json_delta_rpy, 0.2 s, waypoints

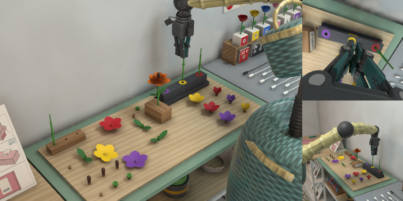R 778 -367 214, 0 0 -100, -6 -100 0, 5. Base. Camera -335 905 1126, 59 -58 -57, -70 -72 0

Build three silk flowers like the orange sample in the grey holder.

{"arm": {"position": {"x": 0.2, "y": -0.6, "z": -5.0}, "rotation": {"roll": -0.1, "pitch": -0.1, "yaw": 0.0}, "grip": 0.00}, "base": {"forward": 0.1, "left": 0.0, "turn_left": 0.0}}
